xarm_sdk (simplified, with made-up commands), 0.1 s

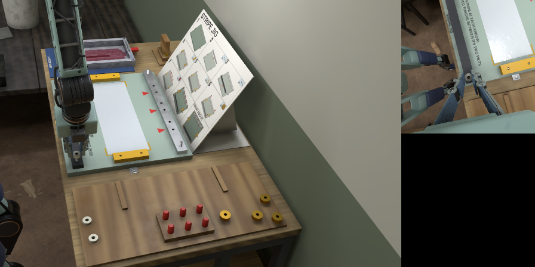R 320 -46 73, 0 35 -94, 100 0 0, 19. Base. Camera 241 -1023 943, 32 71 -63, 94 -32 12
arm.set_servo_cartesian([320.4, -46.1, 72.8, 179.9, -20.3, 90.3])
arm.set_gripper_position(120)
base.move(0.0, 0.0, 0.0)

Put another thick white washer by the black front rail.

arm.set_servo_cartesian([320.4, -46.1, 67.8, 179.8, -20.2, 90.3])
arm.set_gripper_position(0)
